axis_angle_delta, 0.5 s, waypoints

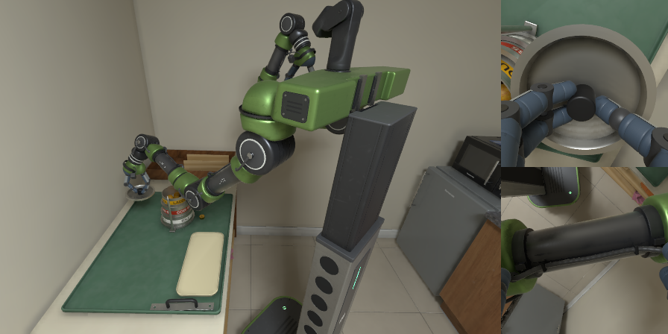R 276 -196 1513, 0 0 -100, 100 0 0, 126, tips 0 -75 146, 12 74 147, -12 74 147. L 709 355 1059, -1 0 -100, 52 86 -1, 13, tips 0 15 144, 12 -15 146, -12 -15 146. Base. Camera -289 667 1697, 61 -63 -48, -71 -70 3

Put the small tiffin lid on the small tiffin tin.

right position: 0.0 0.0 0.0
left position: -1.6 -10.2 -0.8; rotation: 0.26 -0.94 -0.21 0.6; gripper: 0.0; thumb: 0.0 -1.9 -0.9; index: 0.0 1.6 -0.7; middle: 0.0 1.6 -0.7
base: 0.0 0.0 0.0
